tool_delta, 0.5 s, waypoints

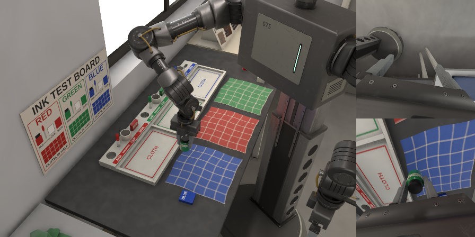R 30 968 982, -1 100 0, 91 0 -42, 38. L 394 853 530, 0 100 0, -58 0 -81, 110. Base. Camera 1075, 0 65 76, 100 0 0

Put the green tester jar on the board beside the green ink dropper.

R624347500500500500494 L500500500 B500500500
